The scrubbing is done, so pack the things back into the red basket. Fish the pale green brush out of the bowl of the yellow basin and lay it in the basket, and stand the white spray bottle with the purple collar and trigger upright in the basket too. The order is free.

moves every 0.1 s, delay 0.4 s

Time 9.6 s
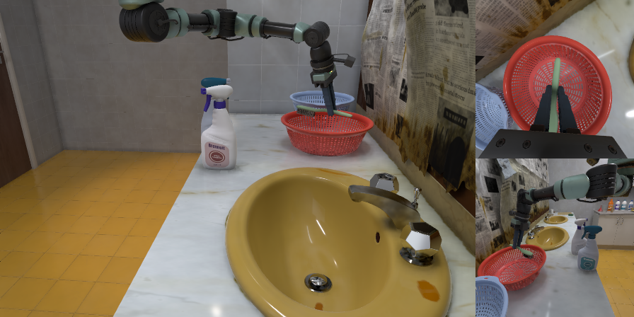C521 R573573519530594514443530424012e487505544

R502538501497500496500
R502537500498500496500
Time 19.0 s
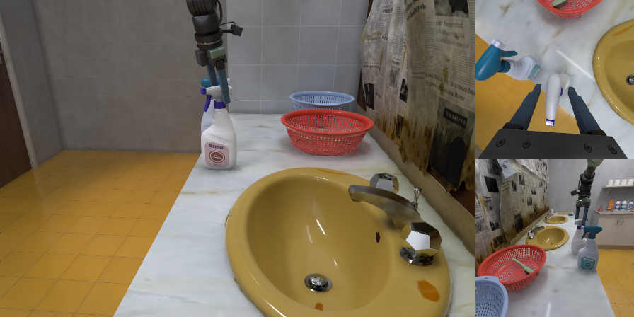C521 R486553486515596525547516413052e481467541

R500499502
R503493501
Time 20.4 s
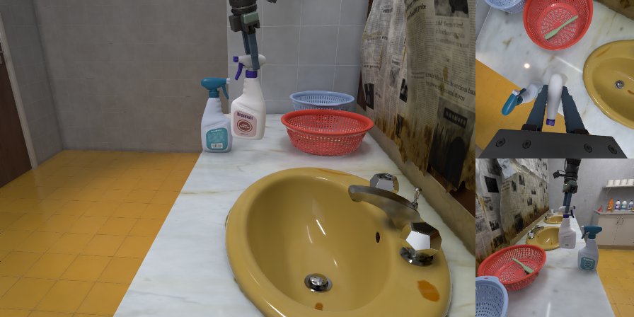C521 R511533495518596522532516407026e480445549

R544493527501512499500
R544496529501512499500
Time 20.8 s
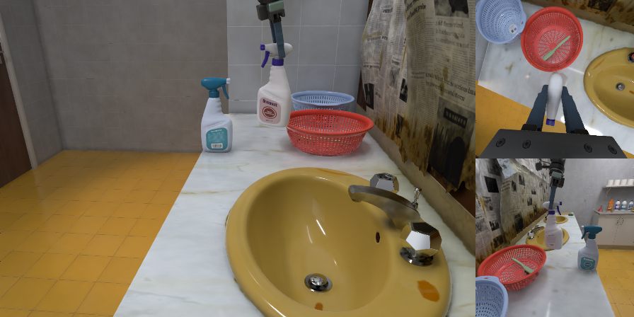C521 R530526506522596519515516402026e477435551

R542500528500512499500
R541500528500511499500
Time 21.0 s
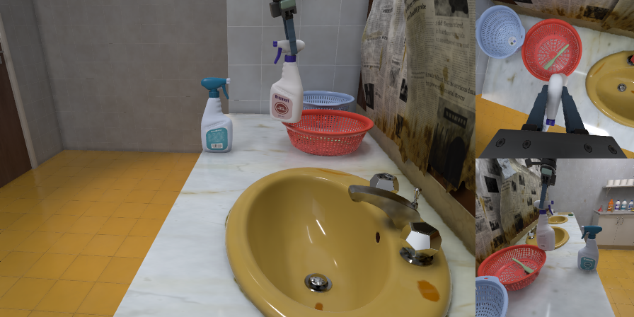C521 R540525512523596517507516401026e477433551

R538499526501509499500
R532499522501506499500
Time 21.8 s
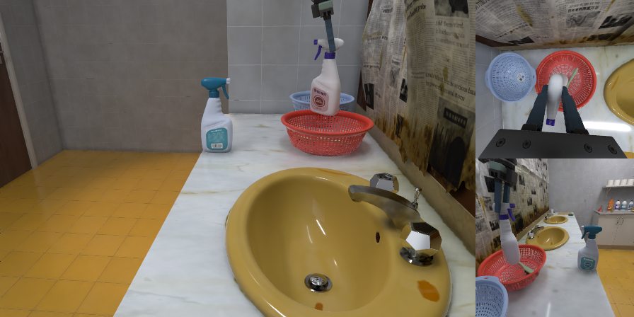C521 R574526534527596510481515403026e487439544

hold
hold
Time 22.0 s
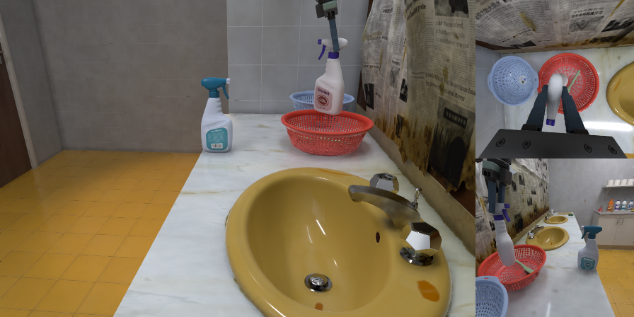C521 R577526536527596510480516403026e489441542

R501507500499500500500
R502517501497500500500
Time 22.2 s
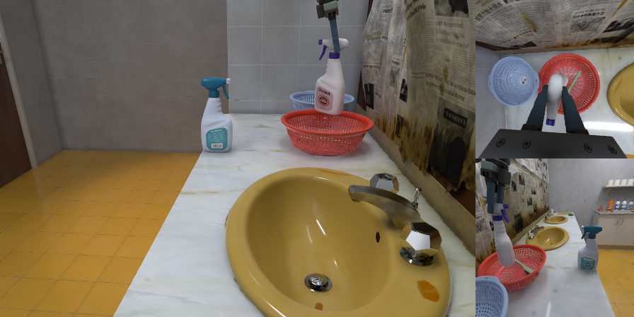C521 R577526536527596510480516403026e489441542

R503526501497500501500
R503531501497500501500
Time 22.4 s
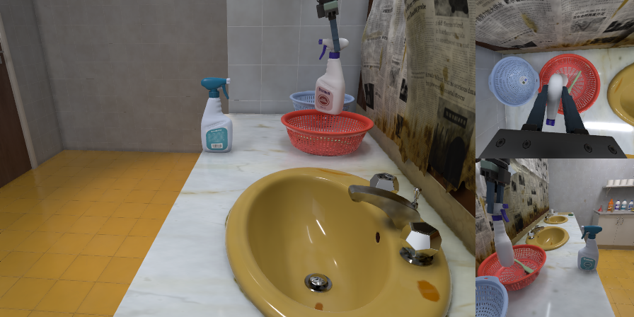C521 R577526537527596510480516403026e489441542

R502534500
R501532500499500500500
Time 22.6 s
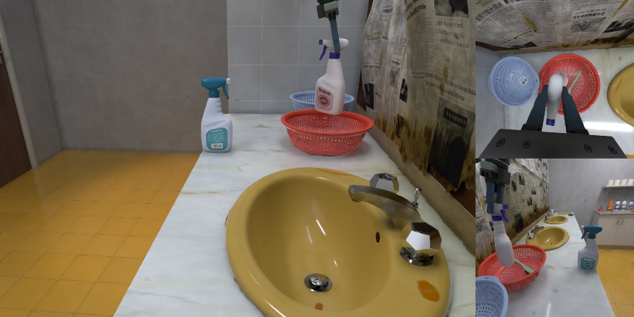C521 R577527537527596509480515403026e489442542

R500527500
R499521500
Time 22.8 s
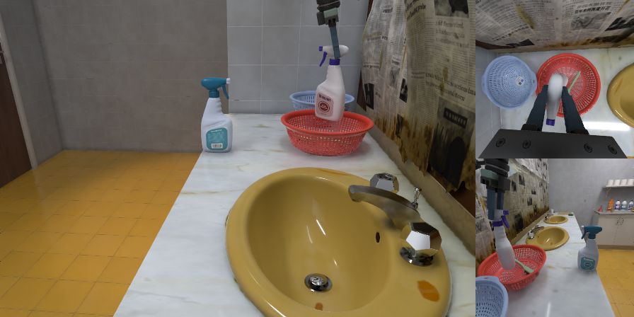C521 R578531537527596507480513403026e490446540

R499514500
R500509500
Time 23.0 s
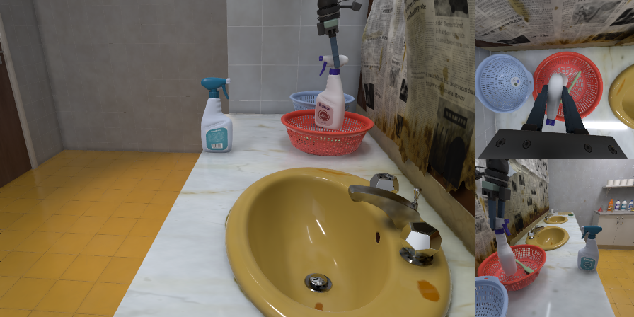C521 R579540537526596505479510403026e492451537

R500504500
hold
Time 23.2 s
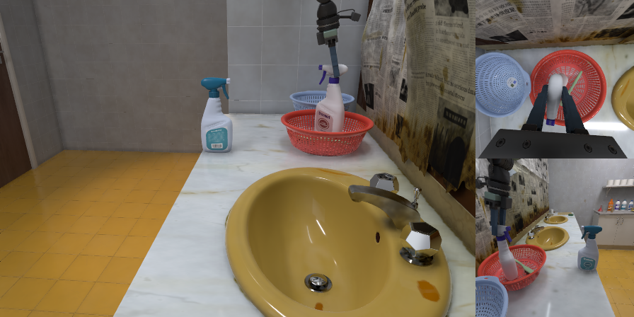C521 R579546537526596504479510403026e493456535

hold
R500501500500500500537
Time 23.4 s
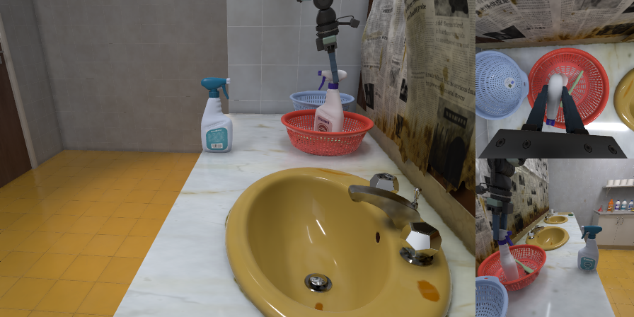C521 R579551537526596504479510403026e493458533

hold
hold
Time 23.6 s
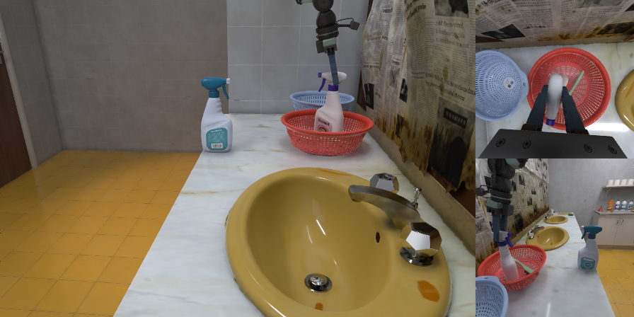C521 R579552537526596505479510403026e494459532

hold
hold
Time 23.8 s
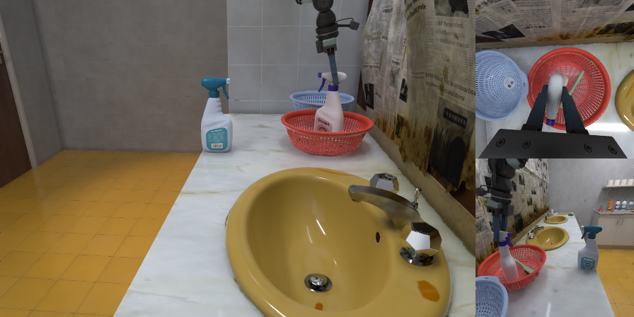C521 R579552537526596505479510403026e494459533

hold
R498493500
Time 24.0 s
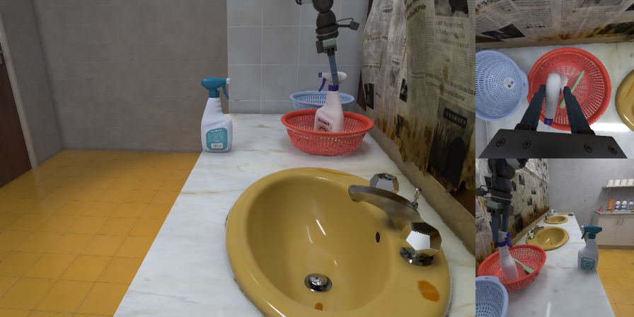C521 R579552537526596505479510403044e494459532

R496483499
R492472499
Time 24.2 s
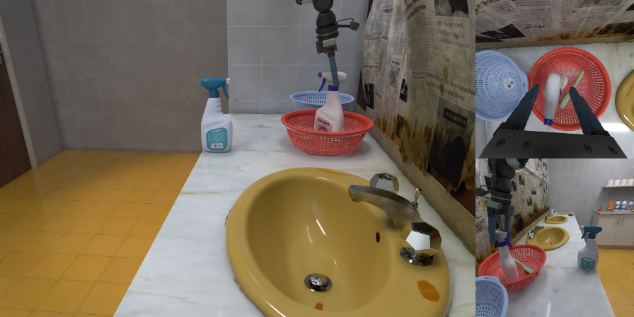C521 R579552537526596505479510403063e494459532

R489462499
R489460498
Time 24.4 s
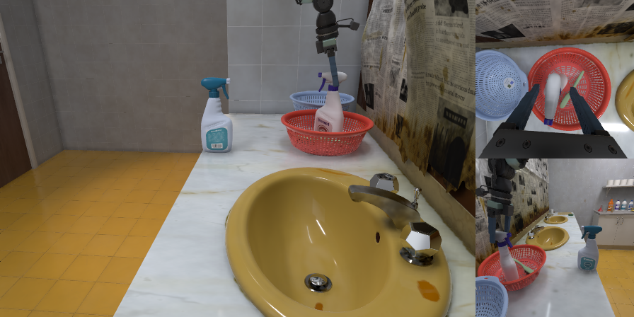C521 R579552537526596505479510403063e494459532

R490464498
R492472498
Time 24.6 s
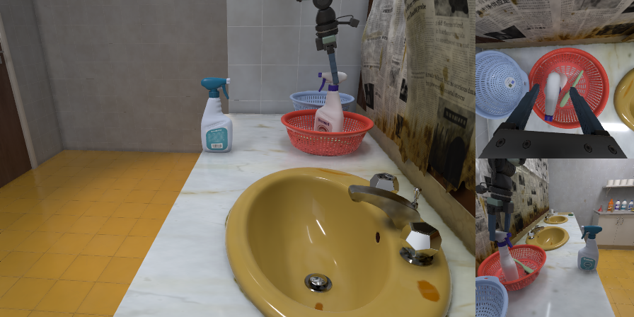C521 R578550537526596505479510403063e492456535

R495481499
R497489500
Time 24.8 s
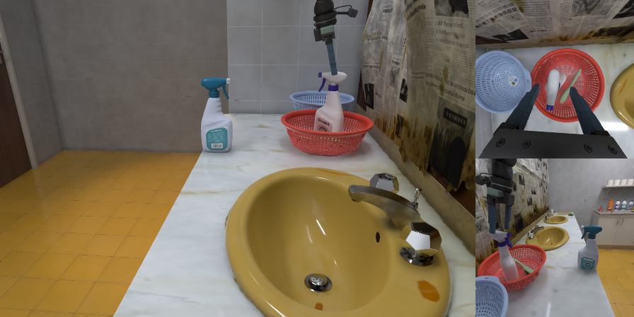C521 R576540537526596505479511403063e489450540

hold
R500499500
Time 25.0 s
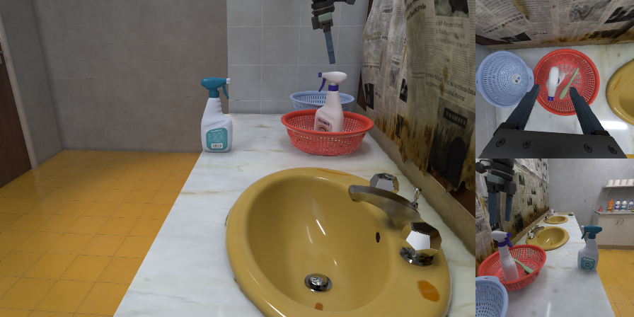C521 R573532536526596505480511403063e487444544

hold
hold
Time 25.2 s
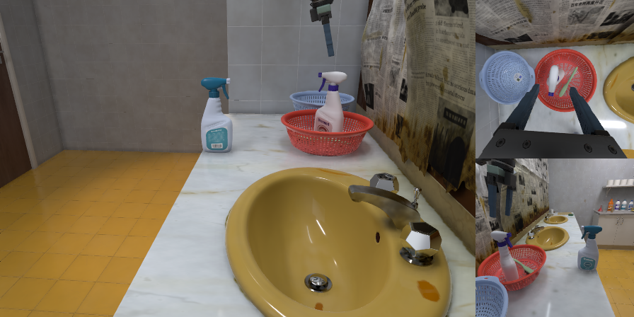C521 R572528536526596505479511403063e485441545

hold
hold
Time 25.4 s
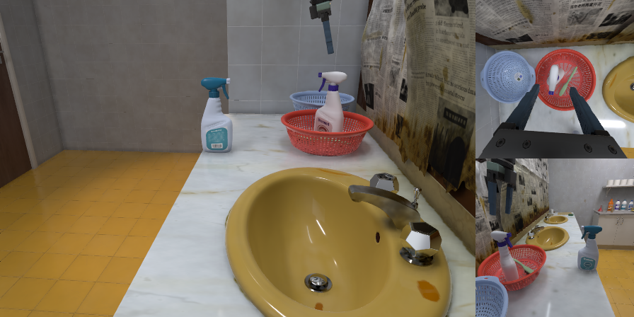C521 R572527536526596505479510403063e485441546

hold
hold
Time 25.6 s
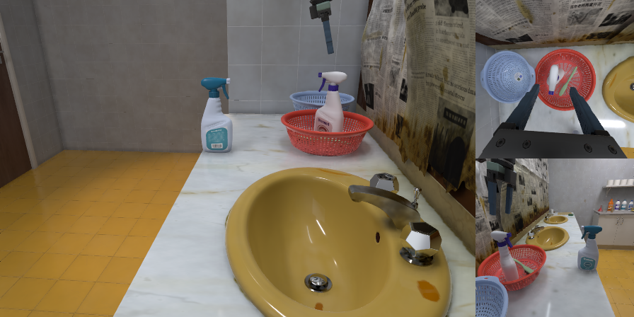C521 R572527536526596505479510403063e485441546

hold
hold
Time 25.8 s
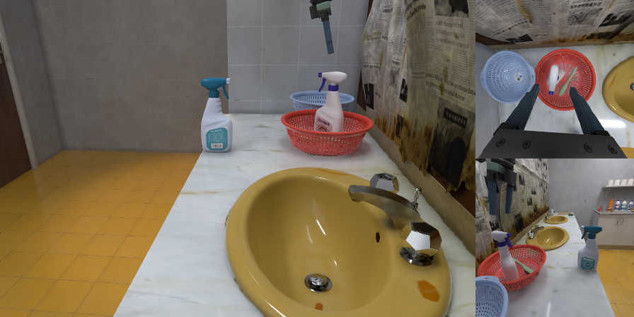C521 R572527536526596505479510403063e485441546

hold
hold
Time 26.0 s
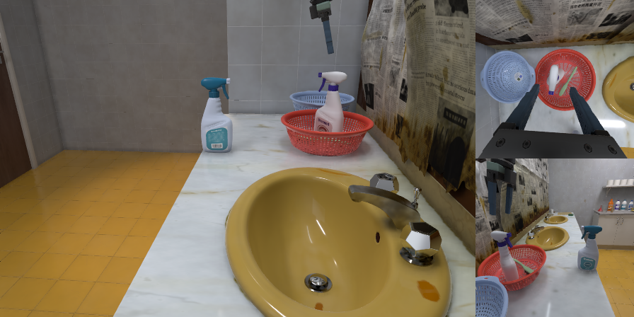C521 R572527536526596505479510403063e485441546

hold
hold
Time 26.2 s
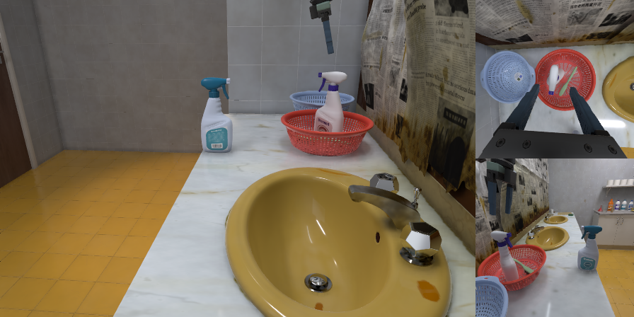C521 R572527536526596505479510403063e485441546

done
